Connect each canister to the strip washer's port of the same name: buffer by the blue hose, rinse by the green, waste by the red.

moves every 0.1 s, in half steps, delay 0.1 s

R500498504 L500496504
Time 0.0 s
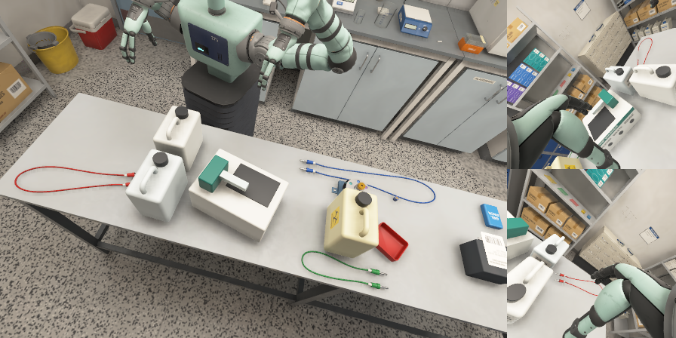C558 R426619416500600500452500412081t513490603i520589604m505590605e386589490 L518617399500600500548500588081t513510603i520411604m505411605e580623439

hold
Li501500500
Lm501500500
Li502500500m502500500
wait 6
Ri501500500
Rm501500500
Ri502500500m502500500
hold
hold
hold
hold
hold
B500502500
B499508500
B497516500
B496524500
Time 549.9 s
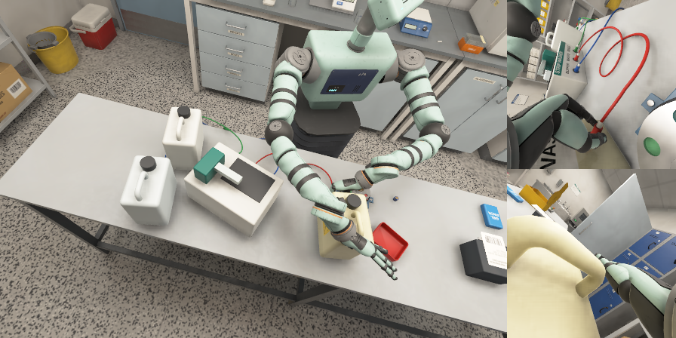C558 R589677289527593474573463442025t547587562i522621581m504629586e531653379 L589700344496593463599500489010t515476605i513446606m506462553e674660396

Lt499505500m500502506
Lt499502500m500501506
Li500499500m500499505
hold
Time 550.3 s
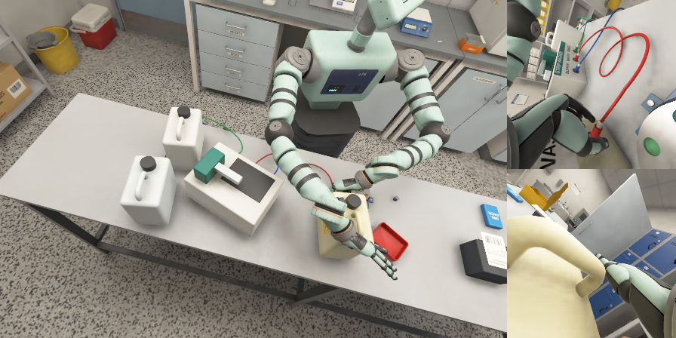C558 R589677289527593474573463442025t547587562i522621581m504629586e531653379 L589700344496593463599500489019t514483605i513438605m506464560e674660396

R502490504 L502494504
R502480502 L501486506
R502468502 L501476508
R501456506 L501466512
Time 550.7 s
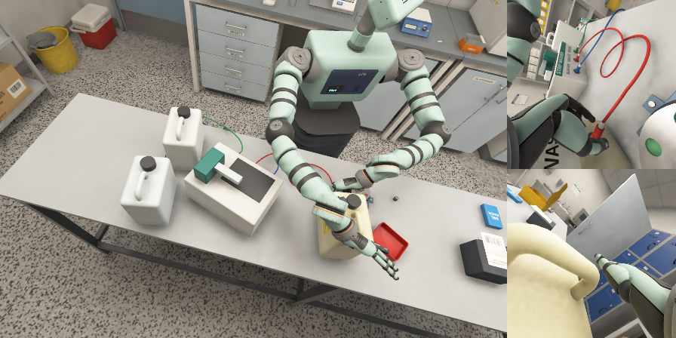C558 R589674289527593475573463442025t547587562i522621581m504629586e531653379 L589698345496593463599500490020t513483605i513438605m506463562e674659396

R500444514 L500458516
R499434522e486466500 L500450520
R496434534504504500500 L499442526
R490440549508508501500 L496434532
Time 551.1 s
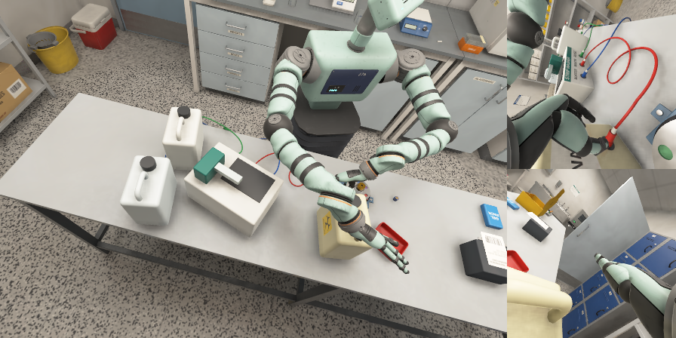C558 R589662292527593475572463442025t547587562i522621581m504629586e529647379 L589689348496593463599500489020t513483605i513438605m506463562e676654396

R485450563512510499500 L496430534
R475460574518514500500 L496428536
R473468581522518501500 L496432534
R472470583522520501500 L497440530
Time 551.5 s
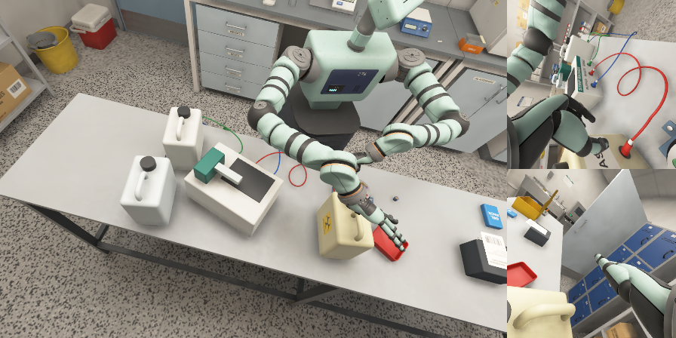C558 R585653306524595482566470431025t547587562i522621581m504629586e516640383 L588674355496593462599500490020t513483605i513438605m506463562e678645395

R472470583524520501500 L497452524
R472470583524518501500 L500468516
R472470583524518501500 L501482510
R472470583524520501500e460458536
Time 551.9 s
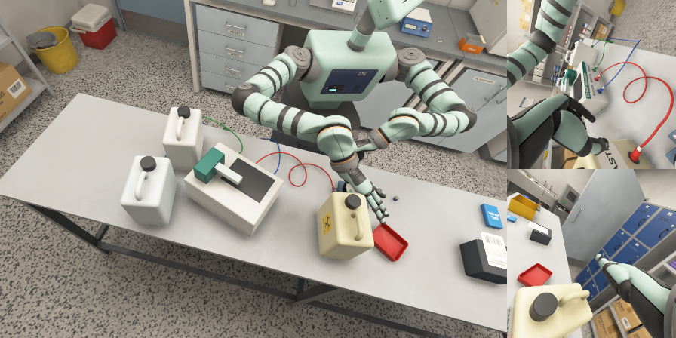C558 R578647324522597494555483418025t547587562i522621581m504629586e503632390 L587665359496593463599500490020t513483605i513438605m506463562e679638395

R473472579522518501500e465458538 Le500494500
R473474573520516500500
R481478558518514500500
R489486539512508499500
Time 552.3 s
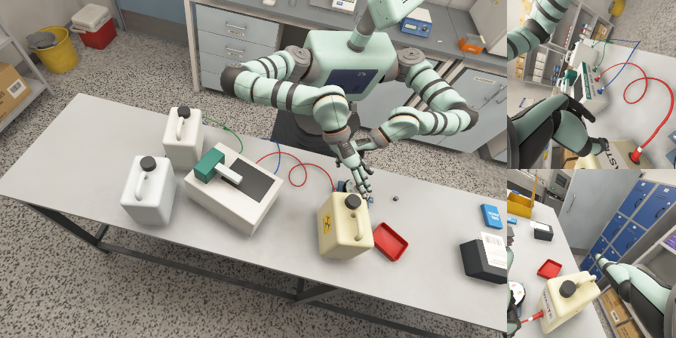C558 R572642341523597506542496410025t547587562i522621581m504629586e494623399 L587665359496593463599500489020t513483605i513438605m506463562e679636395

R496490520506504501500
R499494508
hold
hold
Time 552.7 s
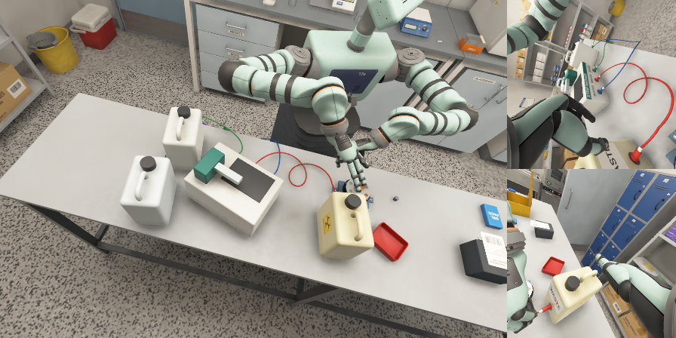C558 R571641345523597509539500408025t547587562i522621581m504629586e493621402 L587665359496593463599500489020t513483605i513438605m506463562e679636395

hold
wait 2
R504496500
hold
hold
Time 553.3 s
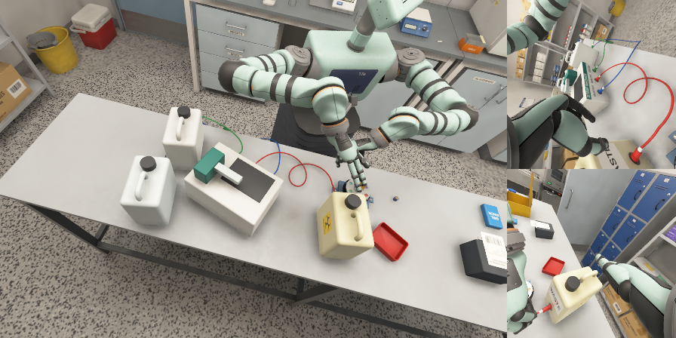C558 R571641344523597509540500408025t547587562i522621581m504629586e493621402 L587665359496593463599500489020t513483605i513438605m506463562e679636395

hold
hold
hold
hold
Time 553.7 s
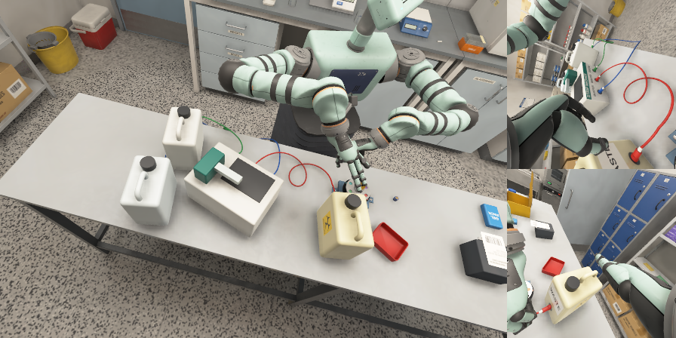C558 R571641344523597509540500408025t547587562i522621581m504629586e493621402 L587665359496593463599500489020t513483605i513438605m506463562e679636395

hold
hold
hold
hold
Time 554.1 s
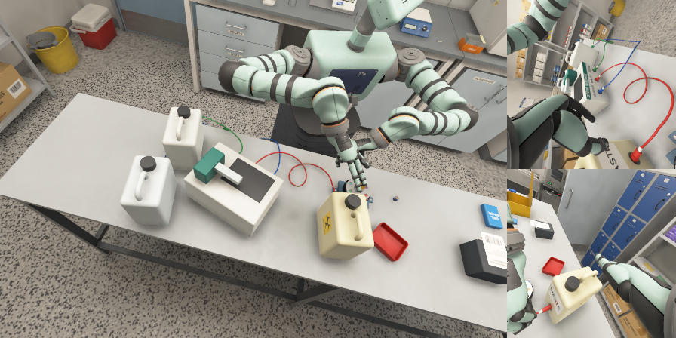C558 R571641344523597509540500408025t547587562i522621581m504629586e493621402 L587665359496593463599500489020t513483605i513438605m506463562e679636395

done
